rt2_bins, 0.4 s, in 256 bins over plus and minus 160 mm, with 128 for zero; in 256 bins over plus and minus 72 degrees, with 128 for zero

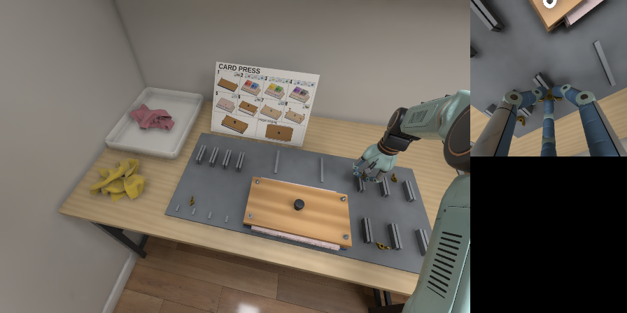R 562 -121 84, 0 0 -100, 90 43 0, 12, tips 0 -11 147, 12 7 147, -14 8 147. Base. Camera 44 228 738, 60 14 -79, 23 -97 0

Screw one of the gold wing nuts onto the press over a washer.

0 106 144 136 128 128 209 255 128 128 128 128 128 128 128 128 128 128 128 128
